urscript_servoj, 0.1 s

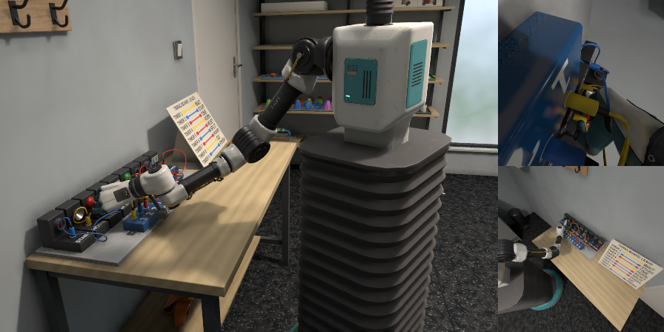R joints 11 33 58 -50 -23 19, 495 -633 784, 13 -90 -42, 99 14 1, 0, tips 17 36 106, 18 56 108, 6 45 63, -11 44 56, -23 42 51. Torso joints 325. Base. Camera 970 478 1307, -67 -66 -34, -69 72 -3
servoj([0.1872, 0.5812, 1.0092, -0.8756, -0.4016, 0.3368])
rq_move(254)
set_thumb([0.017, 0.036, 0.106])
set_index([0.018, 0.056, 0.108])
set_middle([0.006, 0.045, 0.063])
set_ring([-0.011, 0.044, 0.056])
set_little([-0.023, 0.042, 0.051])
set_torso([0.325])
set_base([0.000, 0.000, 0.0000])

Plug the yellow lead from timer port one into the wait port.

servoj([0.1812, 0.5787, 0.9668, -0.9677, -0.3780, 0.4367])
rq_move(255)
set_thumb([0.021, 0.057, 0.092])
set_index([0.024, 0.036, 0.093])
set_ring([-0.011, 0.044, 0.055])
set_little([-0.022, 0.041, 0.051])
set_base([0.000, 0.000, -0.0004])
